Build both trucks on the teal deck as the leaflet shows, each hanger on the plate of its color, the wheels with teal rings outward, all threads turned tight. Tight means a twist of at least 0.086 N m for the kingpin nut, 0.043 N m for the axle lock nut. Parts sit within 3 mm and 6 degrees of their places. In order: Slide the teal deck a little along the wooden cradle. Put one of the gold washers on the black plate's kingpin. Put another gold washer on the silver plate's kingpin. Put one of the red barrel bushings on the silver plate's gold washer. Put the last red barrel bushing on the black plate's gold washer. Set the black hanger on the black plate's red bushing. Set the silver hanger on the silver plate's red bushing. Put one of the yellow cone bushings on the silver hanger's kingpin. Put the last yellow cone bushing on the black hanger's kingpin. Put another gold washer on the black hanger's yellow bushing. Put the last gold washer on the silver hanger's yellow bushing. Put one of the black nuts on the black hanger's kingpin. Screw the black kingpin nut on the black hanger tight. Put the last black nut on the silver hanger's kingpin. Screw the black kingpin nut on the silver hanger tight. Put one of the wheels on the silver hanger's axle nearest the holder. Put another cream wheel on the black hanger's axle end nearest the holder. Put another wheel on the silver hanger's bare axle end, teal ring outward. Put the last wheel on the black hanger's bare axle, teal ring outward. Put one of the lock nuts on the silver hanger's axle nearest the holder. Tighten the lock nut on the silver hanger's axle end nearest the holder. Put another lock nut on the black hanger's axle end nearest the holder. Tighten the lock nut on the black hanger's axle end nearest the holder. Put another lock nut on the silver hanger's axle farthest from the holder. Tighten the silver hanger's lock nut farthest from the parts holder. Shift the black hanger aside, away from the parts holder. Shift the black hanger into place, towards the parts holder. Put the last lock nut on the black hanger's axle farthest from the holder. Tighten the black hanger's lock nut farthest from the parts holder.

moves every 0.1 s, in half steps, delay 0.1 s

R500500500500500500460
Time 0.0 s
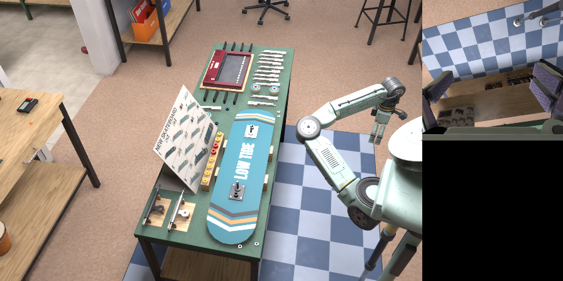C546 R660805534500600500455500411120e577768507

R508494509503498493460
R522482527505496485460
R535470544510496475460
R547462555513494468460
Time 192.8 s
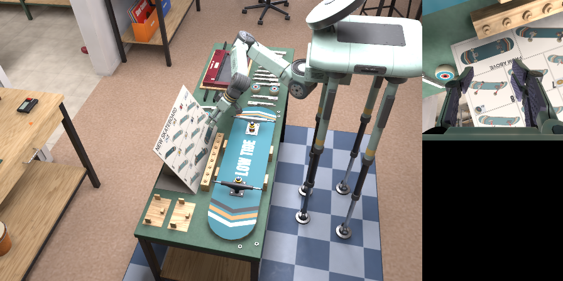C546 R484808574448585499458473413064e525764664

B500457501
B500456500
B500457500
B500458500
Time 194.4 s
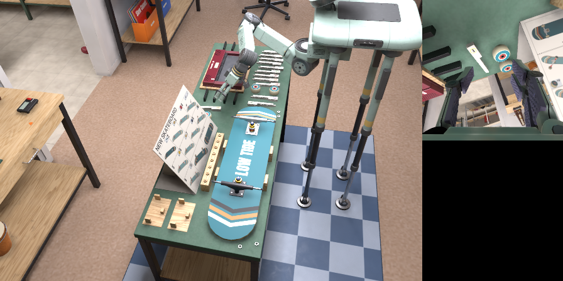C546 R495808617448585499459473413064e535764708

R486506497505496504500
R471514495508490509500
R455520493514484515500
R445524492516480518500
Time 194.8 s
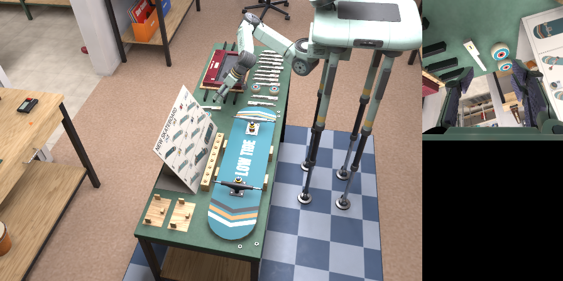C546 R491810617445583500464475410064e535764707

R442526491519478519500e478532488
R441526492519478519500e475546490
R440528491520478520500
R440526491518480522500
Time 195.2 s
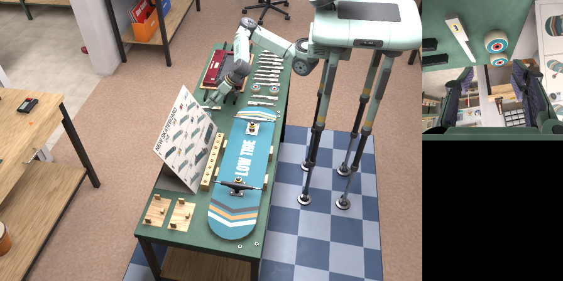C546 R479815615434575501481485403064e531769704

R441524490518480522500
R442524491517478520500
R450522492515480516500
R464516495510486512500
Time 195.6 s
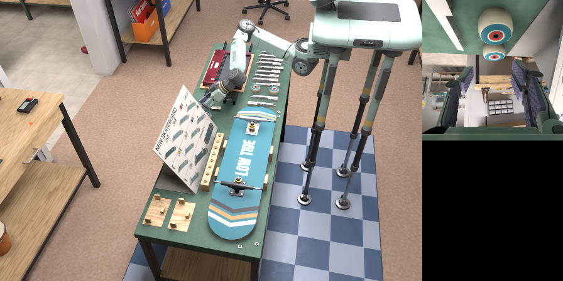C546 R467820613424565500497496400064e529770702

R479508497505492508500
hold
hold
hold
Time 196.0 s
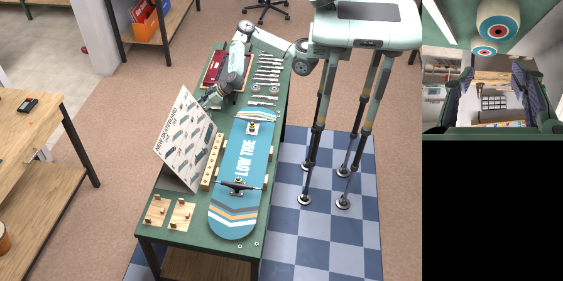C546 R463822612421562499502500400064e528771701

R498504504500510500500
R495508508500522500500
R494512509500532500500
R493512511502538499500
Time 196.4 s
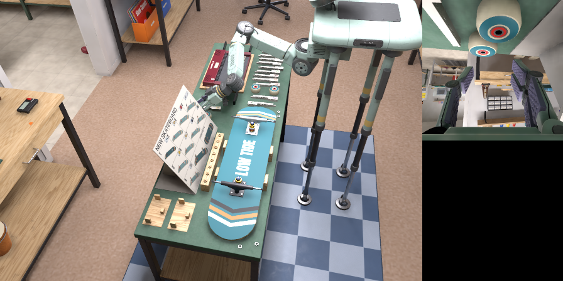C546 R462823613421562506492499400064e527771699

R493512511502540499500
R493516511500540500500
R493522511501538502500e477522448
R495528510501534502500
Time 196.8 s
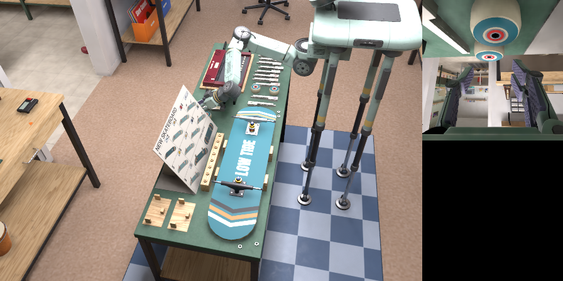C546 R461826616426562528464500407064e522772688

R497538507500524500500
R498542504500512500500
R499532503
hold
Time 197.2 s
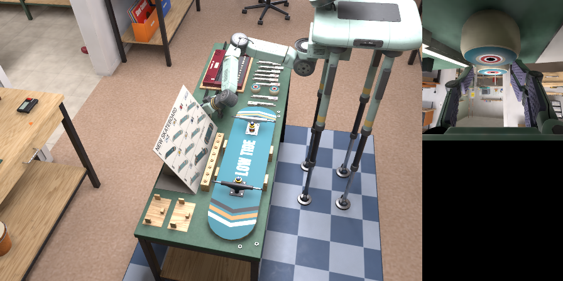C546 R460834617431561539451500413064e519778681

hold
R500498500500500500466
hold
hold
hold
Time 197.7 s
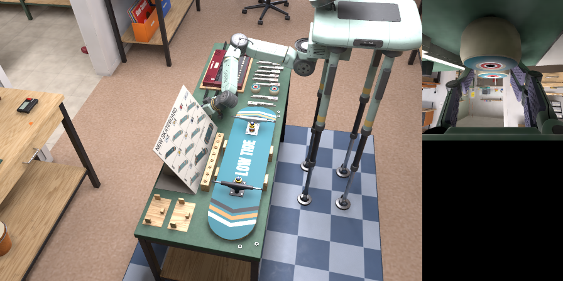C546 R460834617431561539451500413061e519778680

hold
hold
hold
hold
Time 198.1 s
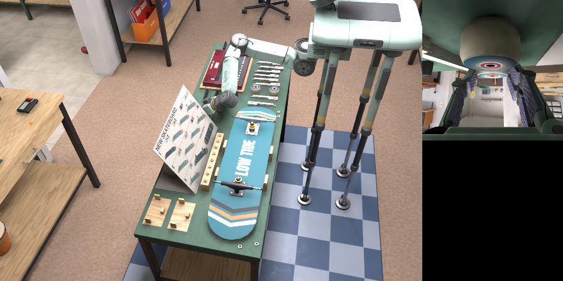C546 R460834617431561539451500413051e519778680

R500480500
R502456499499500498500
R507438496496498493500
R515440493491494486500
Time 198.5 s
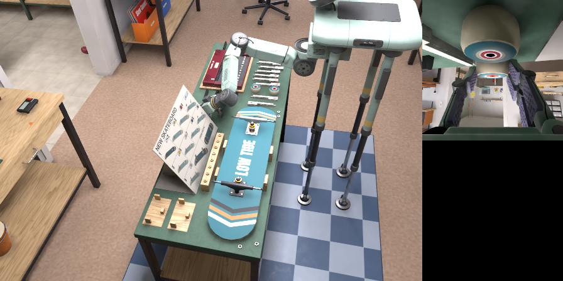C546 R460830617431562539451500413050e519776681

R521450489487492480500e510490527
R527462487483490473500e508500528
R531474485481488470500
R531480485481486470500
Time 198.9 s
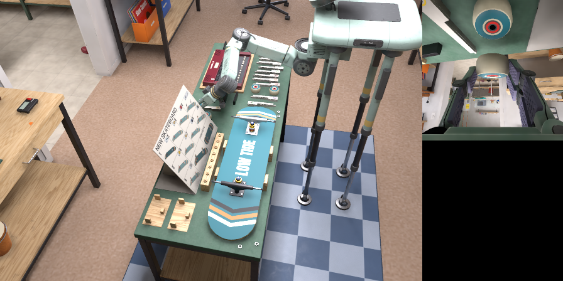C546 R464819615439574529456499410050e522773686

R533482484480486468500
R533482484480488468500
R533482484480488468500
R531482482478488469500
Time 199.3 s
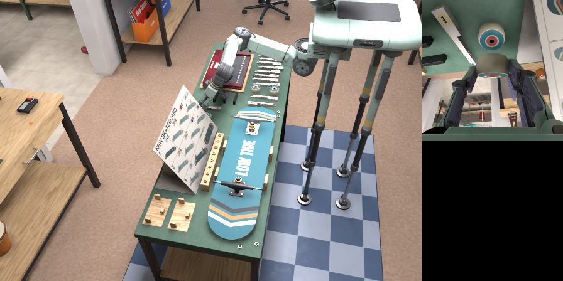C546 R471815612455589512464495407050e523774690

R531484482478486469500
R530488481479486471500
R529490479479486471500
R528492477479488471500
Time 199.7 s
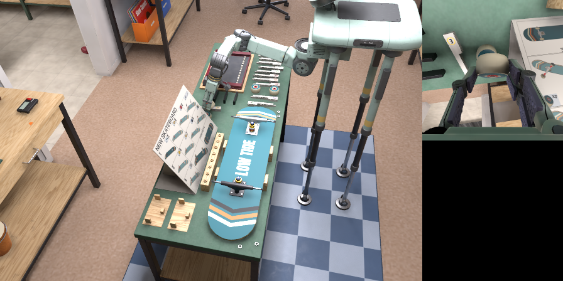C546 R478812608476597494471487405050e523779693

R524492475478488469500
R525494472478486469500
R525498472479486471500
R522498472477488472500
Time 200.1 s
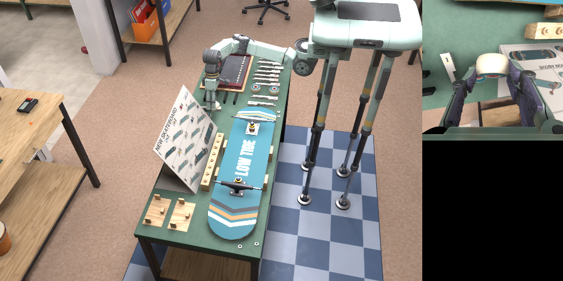C546 R483810603499597478476478405050e521785692

R521500470477488472500
R520502468475488471500
R519506467476486473500
R517508468476486473500
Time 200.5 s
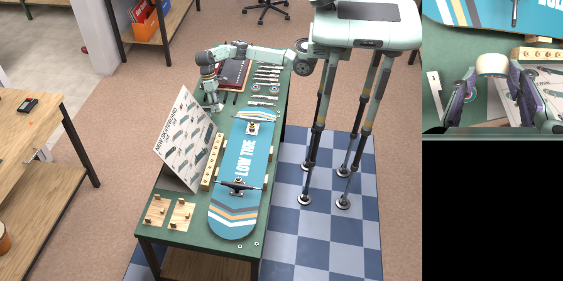C546 R488810597521591463479467408050e519793689

R516508466476488473500
R516508466476488473500
R513508468480490475500
R510508475483492480500
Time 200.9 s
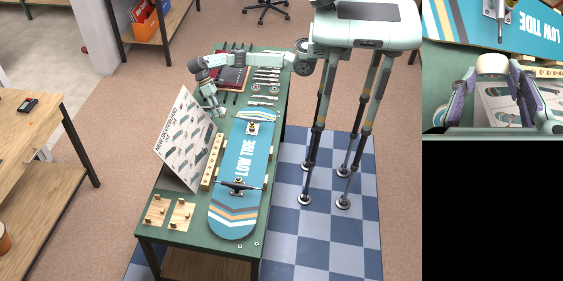C546 R491812590541577451480455413050e518803684

R506504487491496489500
hold
hold
hold
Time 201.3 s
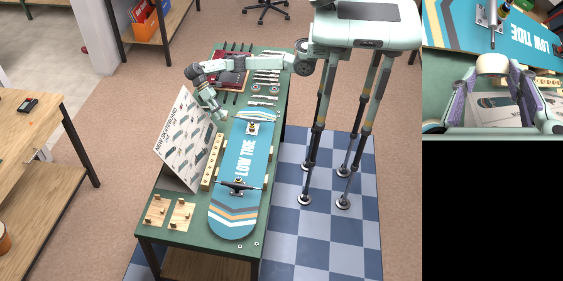C546 R493813586550568447479450416050e517807681

R514500496500498500500
R526498493
R528498492
R521500496499500498500
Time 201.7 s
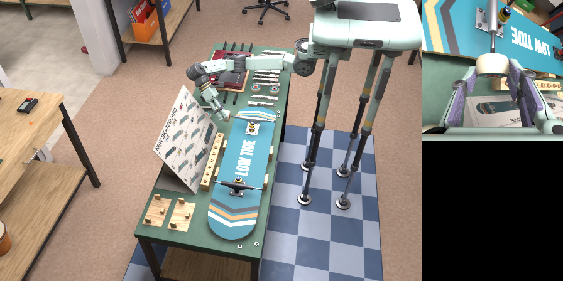C546 R496813585550569448480450416050e517808681

R511500498
hold
hold
hold
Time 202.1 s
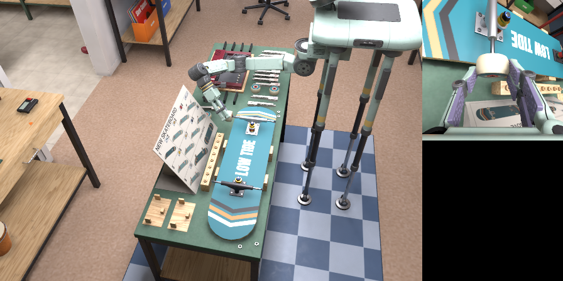C546 R498813585551568447479450416050e518809682

R512500497
R525500494
R533500493
R531500492
R529500493
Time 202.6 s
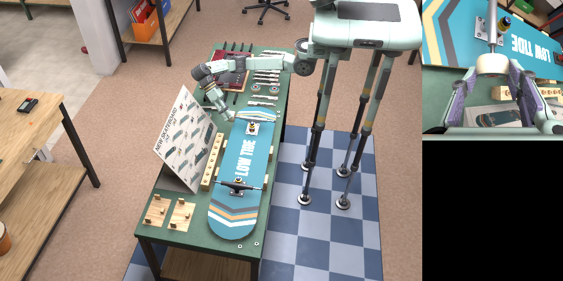C546 R502813584551568447479450416050e518810683

R525500494
R515500498
hold
hold
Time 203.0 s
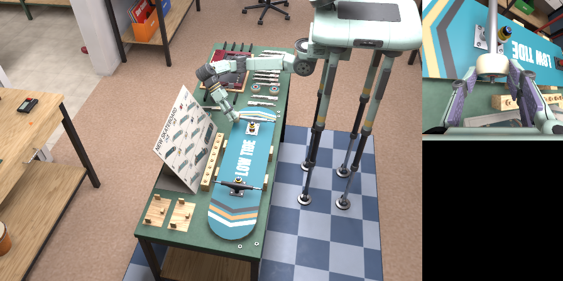C546 R507813583551568447479450416050e519811684

hold
R502500499500500500513
hold
hold
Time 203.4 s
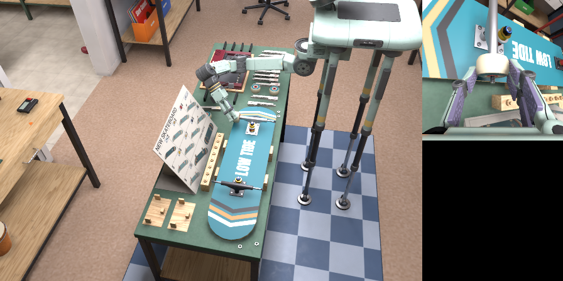C546 R507813583551568447479450416052e519811684

hold
hold
hold
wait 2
R489484512
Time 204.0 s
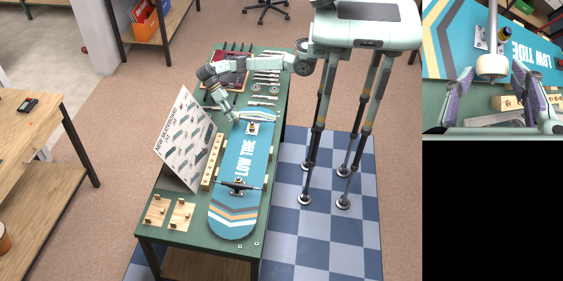C546 R507813583551568447479450416064e519811684

R476470525500500504500
R468470535502500515500
R468482535506500525500
R471494533509500532500
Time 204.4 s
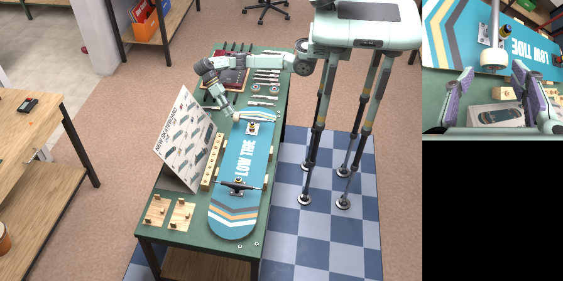C546 R502808588546572448483450415064e519808686

R477506527509500537500
R482514521507500538500
R482514521508502540500
R483514522509502537500
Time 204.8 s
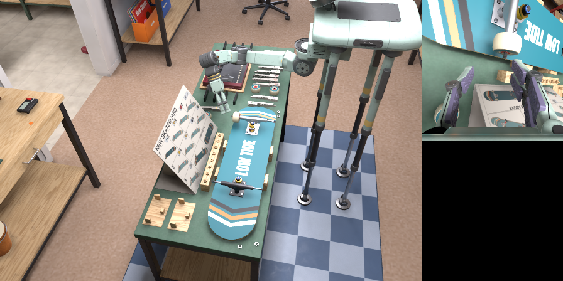C546 R498810593526584452495452412064e520802691

R483514522509500537500
R482516521510500539500
R482514521508502540500
R484514520507502538500
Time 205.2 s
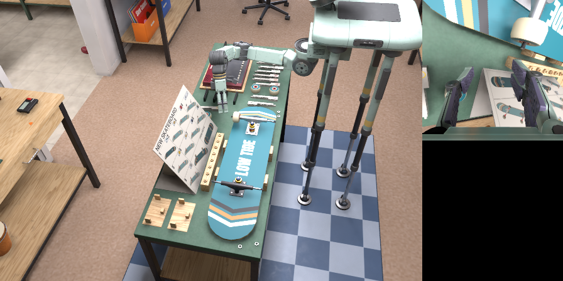C546 R494813598501591458507458409064e522799697

R483514522509500537500e513498527
R482512521509500537500e512498526
R484512520509500537500e513496525
R484512520509500537500e514494526
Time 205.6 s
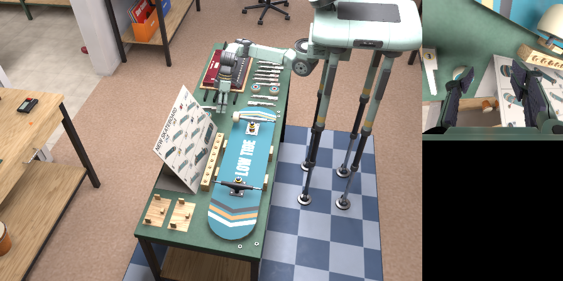C546 R490815602476590464517467407064e525798703

R483514522510500539500e514498526
R482512521507502538500e516498525
R485512521507502538500
R485512521509500537500
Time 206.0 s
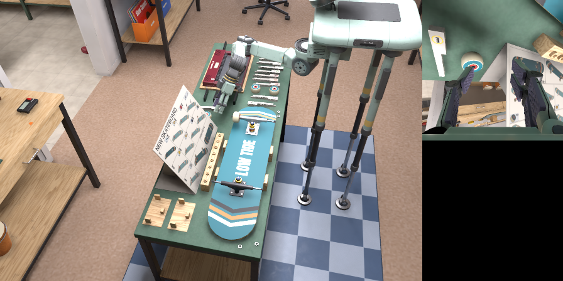C546 R487818606452582470523479405064e529797709

R482512521510500539500
R482512521510502539500
R484510520509502537500
R487510517506500532500e511510517
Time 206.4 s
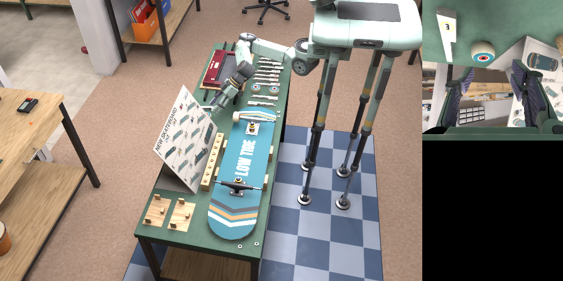C546 R484821611431568475527493404064e532796714

R490508514504500526500e510512515
R494504509502500515500e505508508
R498500504
hold
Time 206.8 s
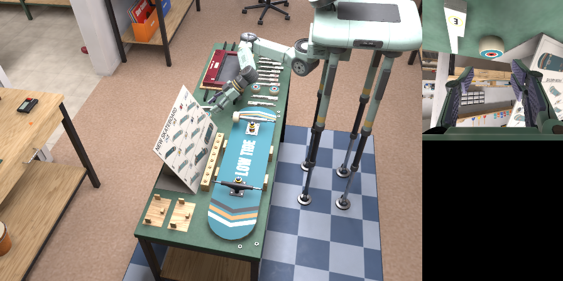C546 R482822613421557477527500404064e534798717

hold
R483512496
R467526493502500499500
R459540491
R467546493
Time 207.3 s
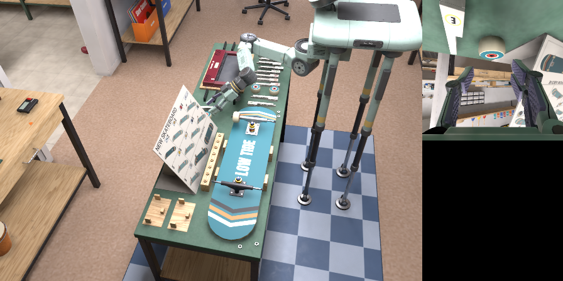C546 R479824612421557478527500404064e534799716

R481546496
R493540497
R500524500
hold
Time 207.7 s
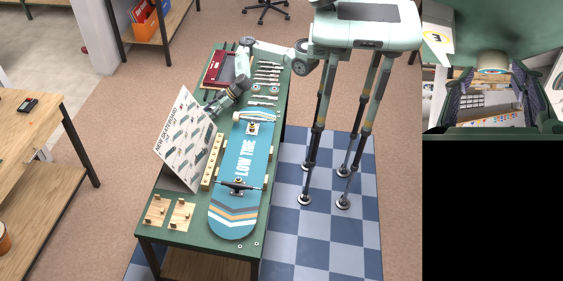C546 R474833611421558478527500404064e533803715

hold
R500500500500500500466
hold
hold
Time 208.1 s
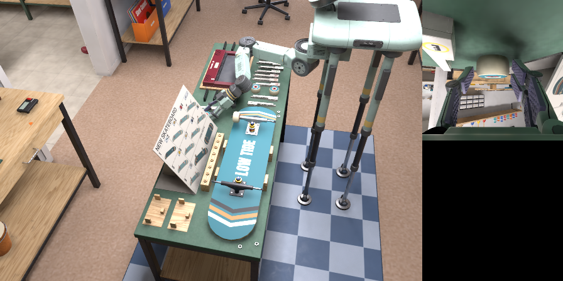C546 R474834611421558478527500404064e533804715

hold
hold
hold
hold
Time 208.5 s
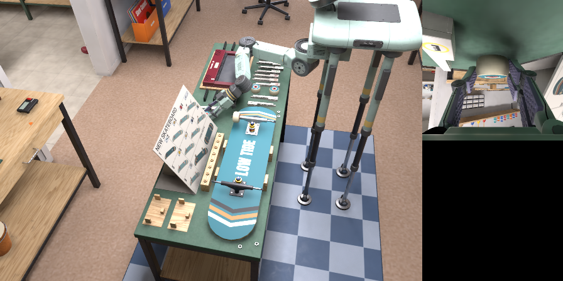C546 R474834611421558478527500404052e533804715

hold
R500478500e499492498
R502456499e497484495
R508438495498502494500
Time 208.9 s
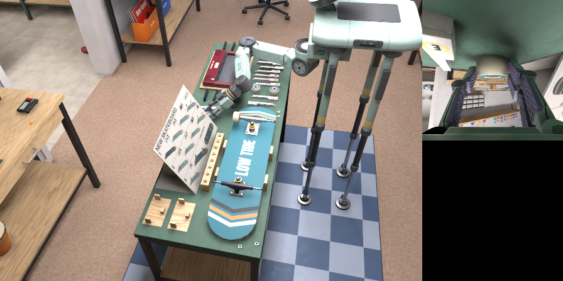C546 R474833611421558478527500404052e533803715

R516436492499502487500
R527442487497504476500
R537454484496504467500
R541464479495504463500
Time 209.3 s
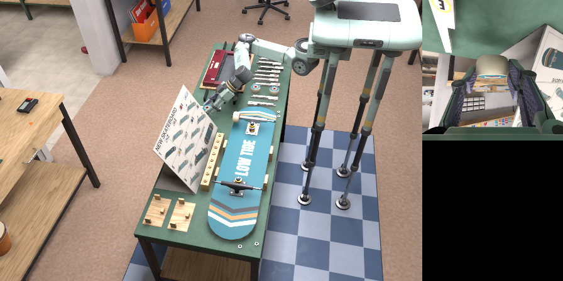C546 R477821610427565478526496403052e531796712

R540470477494504461500
R534476476494506461500e478486462
R531478474494506461500e476492454
R521480470496506460500
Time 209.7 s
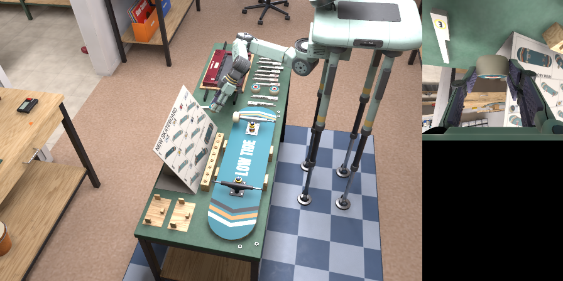C546 R485814605446581477520486403052e527791705

R514484470497506462500
R505486466497508462500
R496488464498508463500
R488492463498506463500
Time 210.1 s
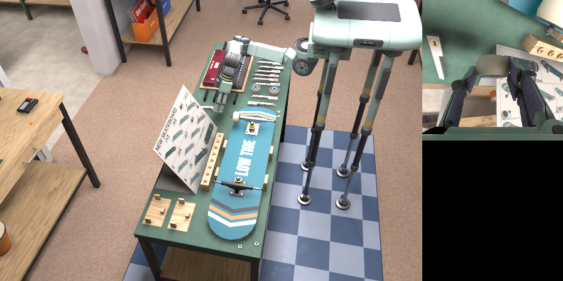C546 R489811599470593477510479403052e522789695

R483498461498506463500e483486442
R479500463500506469500e487474446
R482498471499506477500e491476456
R489498483500504488500
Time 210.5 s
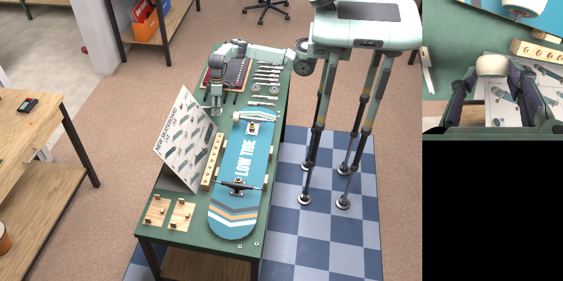C546 R486810591494597477500477403052e518785683

R495500496500502496500
R498500501
hold
hold
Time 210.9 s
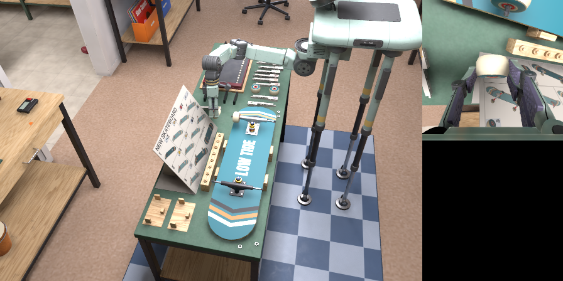C546 R484810589499597477497477403052e518784680

B500503500
B500507500
B500511500
B500516500
B500520500
